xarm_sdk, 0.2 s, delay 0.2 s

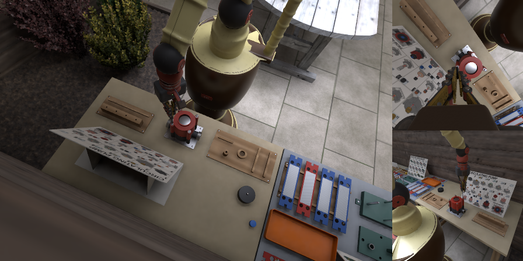R 461 -67 1025, 1 1 -100, -80 60 0, 4. Base. Camera 827 124 1756, -41 -9 -91, -39 92 8
arm.set_servo_cartesian([461.2, -66.9, 1025.3, 180.0, 0.6, -127.0])
arm.set_gripper_position(24)
base.move(0.0, 0.0, 0.0)

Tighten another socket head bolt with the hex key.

arm.set_servo_cartesian([466.1, -68.9, 1025.4, 179.8, 0.6, -71.2])
arm.set_gripper_position(0)
base.move(0.2, 0.1, 0.0)
